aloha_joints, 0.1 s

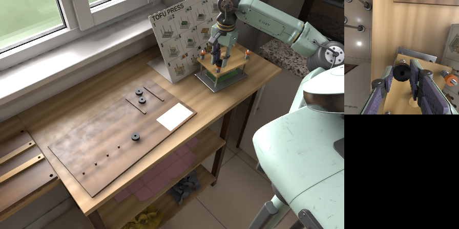R joints 61 118 -72 94 -59 104 -73, 684 -54 162, -1 0 -100, 91 41 -1, 29. Torso joints 587. Base. Camera -39 484 864, 59 -27 -76, -41 -91 1
[1.069, 2.061, -1.250, 1.640, -1.038, 1.822, -1.269, 0.24, 0.587, 0.000, 0.000, 0.000]

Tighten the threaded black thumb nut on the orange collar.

[1.067, 2.062, -1.248, 1.643, -1.043, 1.818, -0.803, 0.19, 0.586, 0.000, 0.000, 0.000]
